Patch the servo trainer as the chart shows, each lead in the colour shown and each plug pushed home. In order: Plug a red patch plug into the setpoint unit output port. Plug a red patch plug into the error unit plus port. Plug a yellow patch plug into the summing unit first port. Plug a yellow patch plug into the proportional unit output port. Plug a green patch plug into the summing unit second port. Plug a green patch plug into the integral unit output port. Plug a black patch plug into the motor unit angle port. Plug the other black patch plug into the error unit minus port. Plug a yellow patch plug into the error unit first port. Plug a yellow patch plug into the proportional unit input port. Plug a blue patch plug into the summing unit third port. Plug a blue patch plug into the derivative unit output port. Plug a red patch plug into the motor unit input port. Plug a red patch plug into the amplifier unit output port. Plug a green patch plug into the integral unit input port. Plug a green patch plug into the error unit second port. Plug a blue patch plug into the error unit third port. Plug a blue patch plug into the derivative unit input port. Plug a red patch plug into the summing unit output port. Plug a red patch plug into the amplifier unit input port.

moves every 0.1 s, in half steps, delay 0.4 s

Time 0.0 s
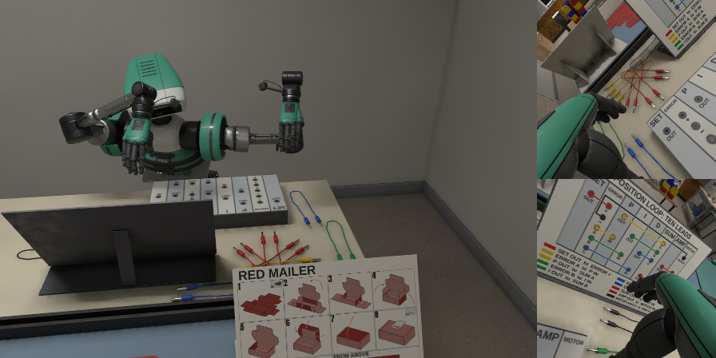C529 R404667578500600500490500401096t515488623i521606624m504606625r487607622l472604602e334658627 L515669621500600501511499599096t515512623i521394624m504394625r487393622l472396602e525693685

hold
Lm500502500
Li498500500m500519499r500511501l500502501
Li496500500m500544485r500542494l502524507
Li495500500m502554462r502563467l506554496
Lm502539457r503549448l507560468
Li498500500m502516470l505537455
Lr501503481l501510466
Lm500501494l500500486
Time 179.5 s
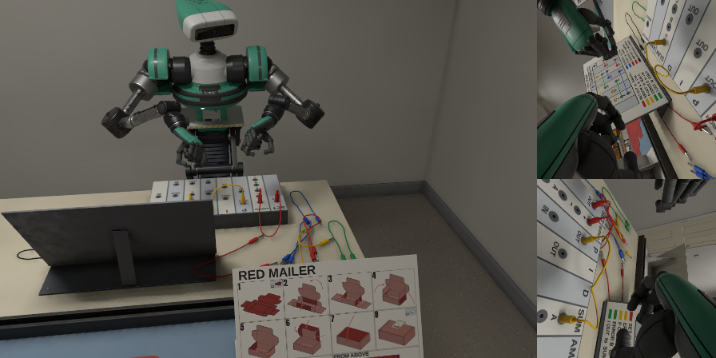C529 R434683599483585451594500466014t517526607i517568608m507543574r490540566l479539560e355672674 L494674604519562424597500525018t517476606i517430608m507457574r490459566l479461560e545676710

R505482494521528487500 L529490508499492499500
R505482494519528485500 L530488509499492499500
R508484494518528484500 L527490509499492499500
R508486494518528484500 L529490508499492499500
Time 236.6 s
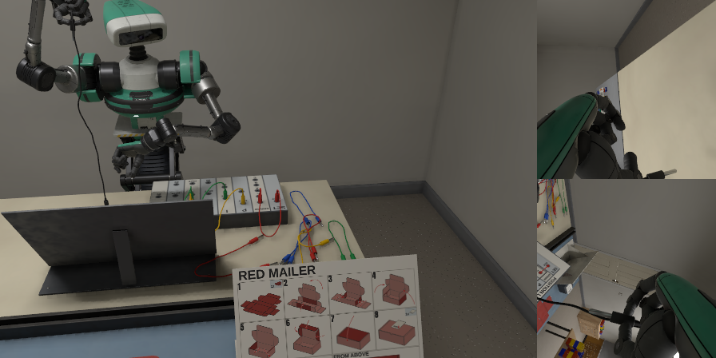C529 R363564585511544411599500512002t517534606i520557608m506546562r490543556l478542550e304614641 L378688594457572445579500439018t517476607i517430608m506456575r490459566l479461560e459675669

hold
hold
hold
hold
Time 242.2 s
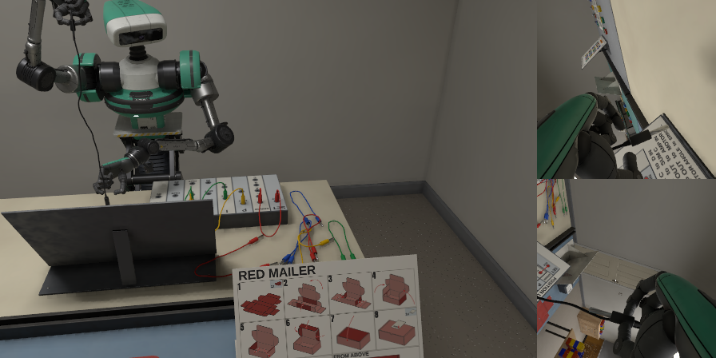C529 R363564585511544411599500512002t518534607i520557607m506546562r490543556l478542550e304614641 L369700580497546411600498495019t517478605i517430607m506457574r490460565l479461559e452691678

hold
hold
hold
L500498500
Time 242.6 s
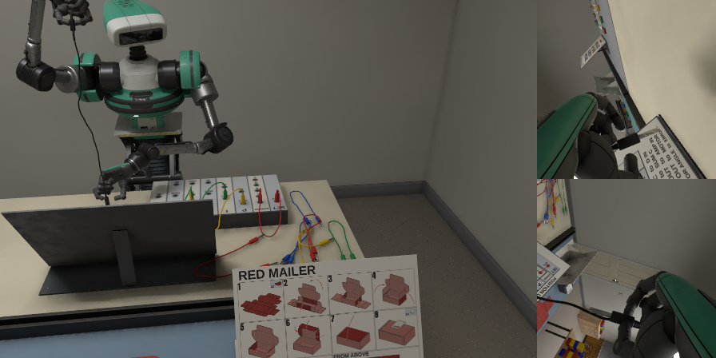C529 R363564585511544411599500512002t518534607i520557607m506546562r490543556l478542550e304614641 L368703579496546411600498495021t517478606i517428607m506456574r490459566l478461559e451691679

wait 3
L497498492t501495500i501505500
Ri500494497 L497496483
Rt501507497 L495498485i500505500
Rt501506497 L498498490t500498500i500505500
hold
Lt500498500i501505500
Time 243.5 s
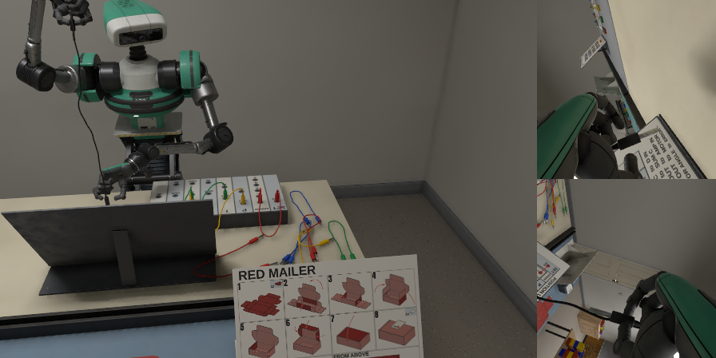C529 R363564585511544411599500512002t518534607i520557607m506546562r490543556l478542550e304614641 L368703578496545411600498495017t517476606i517431607m506456574r490459566l478461559e450690677

L500500500t500497500i501505500
Lt500497500i500505500
Lt500497500i500505500
Lt500497500i500505500
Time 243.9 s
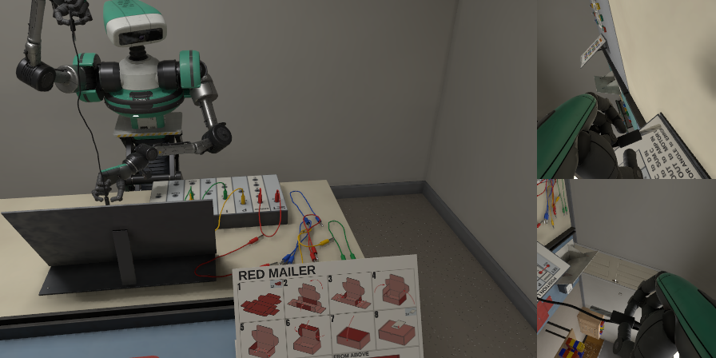C529 R363564585511544411599500512002t518534607i519557608m506546562r490543556l478542550e304614641 L368702576497545411600498495012t517473606i518435608m506456574r490459566l478461559e450690676

Lt500496500i501505500
Lt500499499i500502499
Lt501494496i501507495m500500498r500500498l501500498
R500502500 Lt501489493i502511492m500500497r500500497
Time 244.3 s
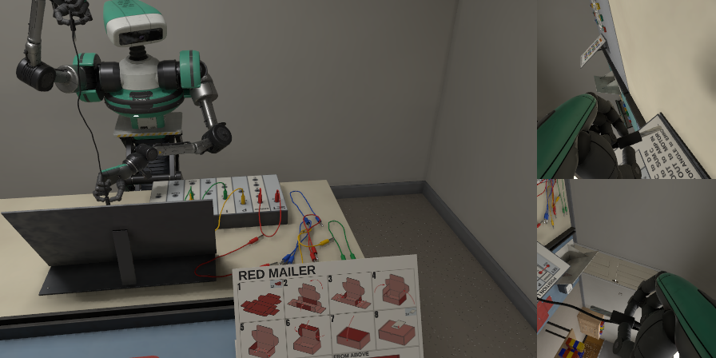C529 R363564585511544411599500512002t518534607i519557608m506546562r490543556l478542550e304614641 L368702576497546411600498495005t517469607i518441608m506457574r490459566l478461559e450690676

R497522494 Lt502486493i503514492m500500497l501500497
R493546487500498500500 L501500501m500500497r500500497
R488574481 L514498505m500500497r500500497l501500498
R487594476500496500500 L530494509499500501500m500500497r500500497l500500498
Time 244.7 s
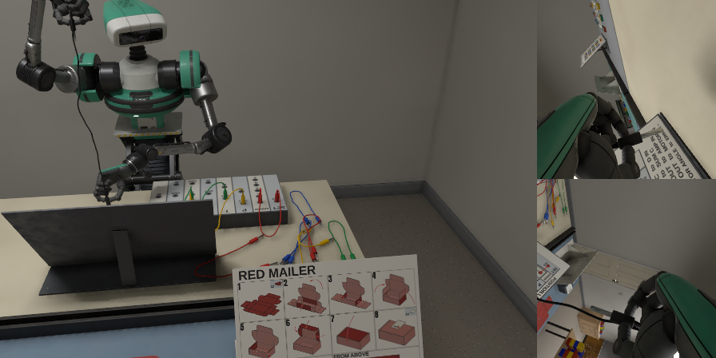C529 R363564585511544411599500512002t518534607i519557608m506546562r490543556l478542550e304614641 L368702576496545411600498495002t518467606i518443608m506456573r490459565l479461558e450690676

R489606476500496500500 L550490514m500500497r500500497l500500498
R494610480t500507496i501493496m500499501 L564486517500498500500
R498610484500498500500t500507497 L570482514500498500500m500500497r500499497l500499498
R498610487501496499500t500508496 L571480509500498500500
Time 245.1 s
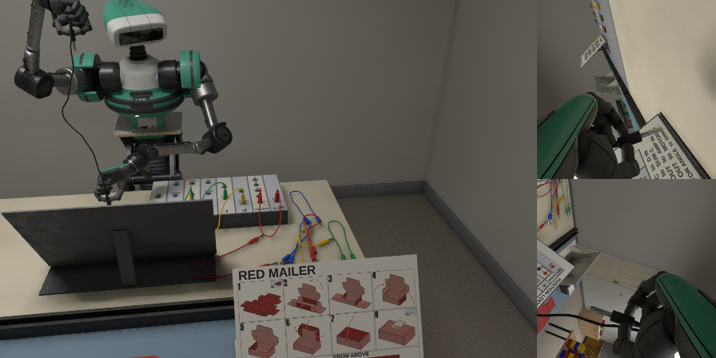C529 R362573583512544411599500513002t518534607i519557608m506546562r490543556l478542550e300623639 L369702576496545411600498495001t518466606i518443608m506456569r490460562l479461556e451690677

R500610489t500507497 L571478506500498500500
R500610489500496500500t500506497i501494497 L571474504m500499498r500499499l500499499
R503610491t501507496i502493496 L569470502499498501500
R504610493501498501500t500506497i501494497 L567468502499496501500
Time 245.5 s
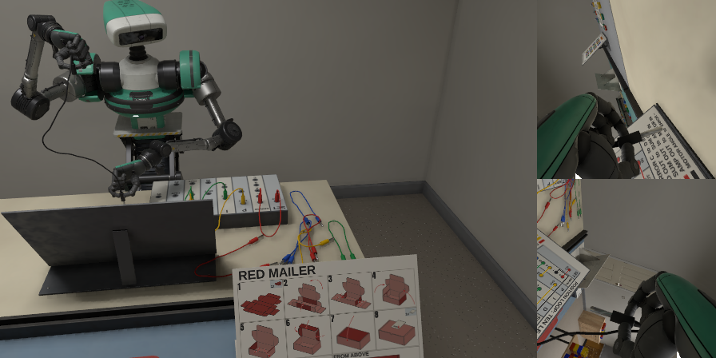C529 R361597579514543411599500515002t518534606i519557607m506545563r490543556l478542550e293642640 L381700580497545411600499496001t518466606i518443608m506456566r490460559l479460553e461688682

R505610494 L565464504r499499499l500499499
R507610496501498499500 L561458502500496500500
R507612498500498500500 L554452501500496500500
R508612500500498500500 L545446502500496500500
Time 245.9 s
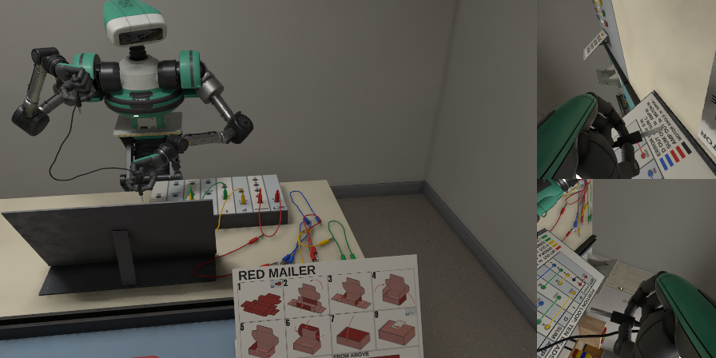C529 R361620576516543411598500518002t518534606i519557607m506545563r490543556l478542550e286659646 L396695581498545411600499497001t518466606i518443608m506455563r490458557l478459552e472682687

R508610500500498500500 L533436500499496501500
R508606500 L520432499499496501500
R507588498500498500500 L506444500500496500500
R506564500 L499458499
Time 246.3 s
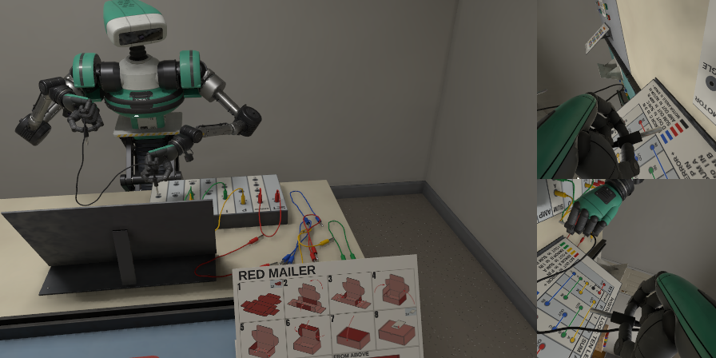C529 R362644576517544412598500519002t517534606i518557608m506545563r490543556l478542550e282672654 L409686581500544410600500500001t518466606i518443608m506455563r490458556l478458551e480676690

R503532500 L497476500
hold
R500500500
hold
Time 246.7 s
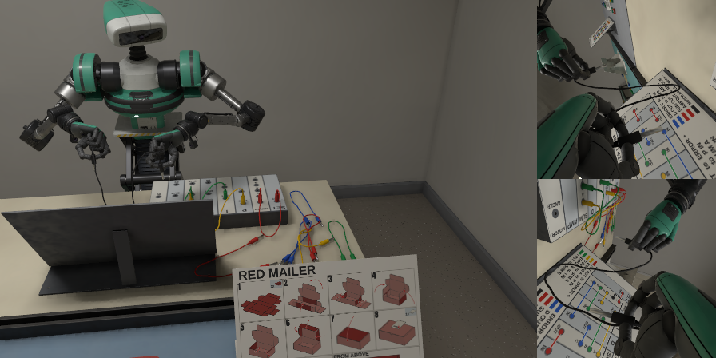C529 R364666576518544412598500521002t517534606i518557608m506545563r490543556l478542550e280681663 L414673581503544410600500503001t518466606i518443608m506455563r490458556l478458551e483671690

hold
hold
hold
hold
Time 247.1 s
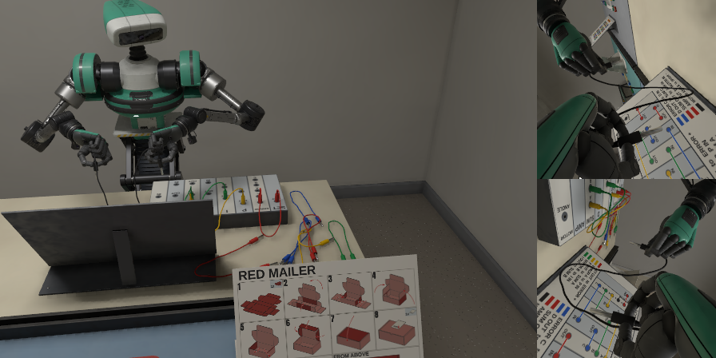C529 R365670575519544412598500521002t517534606i518557608m506545563r490543556l478542550e279682664 L414670581503544410600500503001t518466606i518443608m506455563r490458556l478458551e483670689

hold
hold
hold
hold
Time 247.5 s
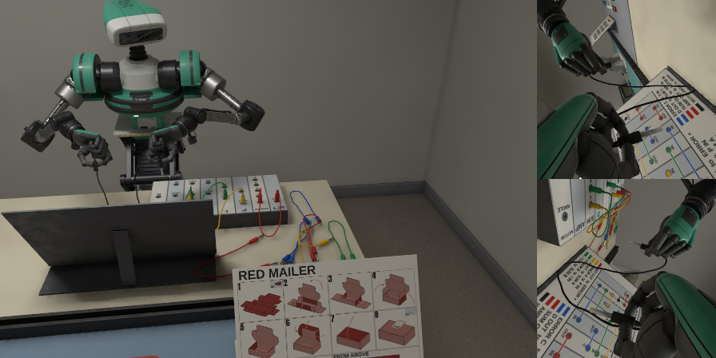C529 R365671575519544412598500521002t517534606i518557608m506545563r490543556l478542550e279682664 L414670581503544410600500503001t518466606i518443608m506455563r490458556l478458551e483670689

B500502500
B498507500
B495516500
B492525500
L507498504499500501500 B490533500
B489539499
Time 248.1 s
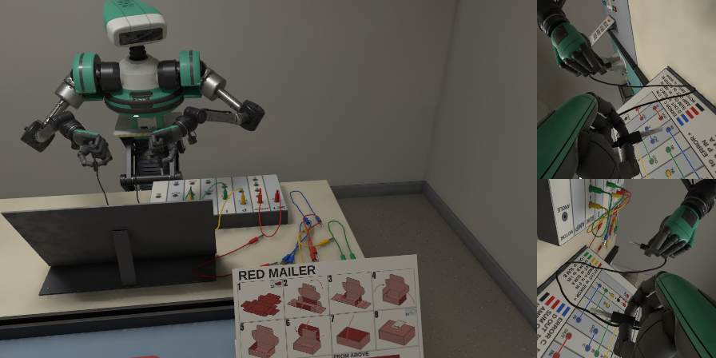C529 R365670575519544412598500521002t517534606i518557608m506545563r490543556l478542550e280682664 L414670581503544410600500503001t518466606i518443608m506455563r490458556l478458551e483670689

B487544499
B486548500
B485551500
L503498503 B485552499
